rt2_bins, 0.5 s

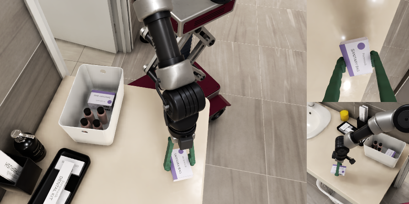R 436 551 87, 7 19 -98, -93 37 0, 58. Camera 644 715 794, -31 -45 -83, -83 56 0

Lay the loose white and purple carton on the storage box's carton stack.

0 137 78 151 126 128 55 116
